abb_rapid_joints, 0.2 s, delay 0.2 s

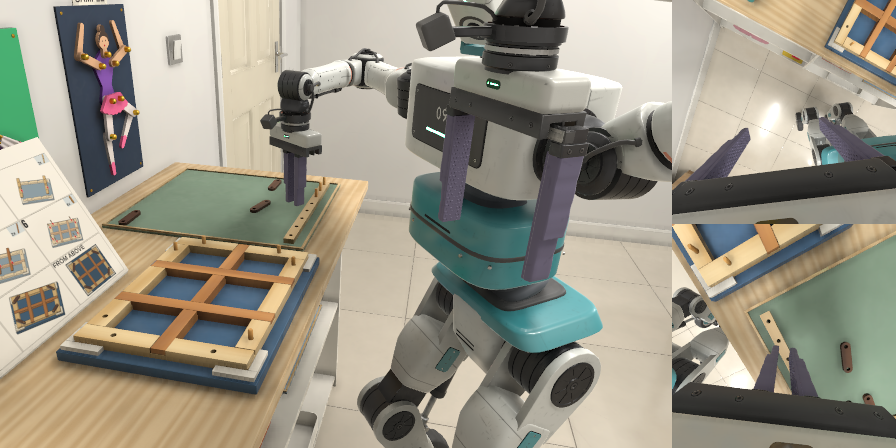R joints 83 98 -83 136 -89 89 16, 275 -381 84, 0 0 -100, 37 -93 0, 19. L joints 6 127 23 118 136 -94 35, 300 322 313, 0 0 -100, 0 -100 0, 128. Torso joints 316. Base. Camera 634 703 537, -36 -84 -41, -92 38 3
T_ROB_R: MoveAbsJ [83.1,98.3,-83.1,136.2,-89.2,89.1,16.4], vmax, fine, tool0;
T_ROB_R: g_MoveTo 19.4;
T_ROB_L: MoveAbsJ [5.8,127.1,22.7,117.7,136.0,-94.2,35.5], vmax, fine, tool0;
T_ROB_L: g_MoveTo 128.0;
Set_torso [316.4];
Set_base [0.0,0.0,0.0];

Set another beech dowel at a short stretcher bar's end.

T_ROB_R: MoveAbsJ [84.1,117.4,-85.3,133.5,-88.4,87.7,-5.3], vmax, fine, tool0;
T_ROB_L: MoveAbsJ [5.8,127.2,22.8,117.6,136.0,-94.3,35.4], vmax, fine, tool0;
